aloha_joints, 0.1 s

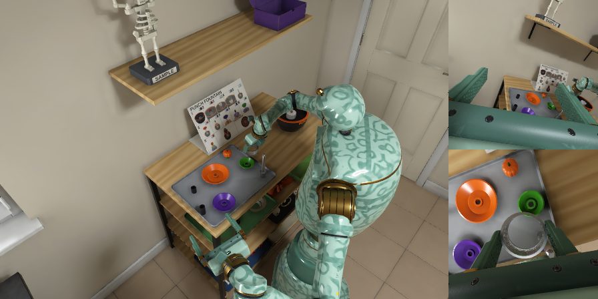R joints 59 49 -67 128 101 -134 -26, 400 -237 208, 28 -20 -94, -59 -81 -1, 68. L joints -4 54 51 112 -82 83 -51, 382 422 498, 70 -71 -7, -69 -70 16, 110. Torso joints 457. Base. Camera 182 870 1289, 22 -68 -70, -96 -27 -4
[-0.073, 0.951, 0.888, 1.952, -1.434, 1.447, -0.892, 1.00, 1.033, 0.856, -1.171, 2.233, 1.759, -2.338, -0.448, 0.62, 0.457, 0.000, 0.000, 0.000]

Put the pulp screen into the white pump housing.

[-0.074, 0.951, 0.889, 1.952, -1.434, 1.447, -0.891, 1.00, 0.952, 0.982, -1.070, 2.183, 1.660, -2.206, -0.640, 0.58, 0.456, 0.000, 0.000, 0.000]
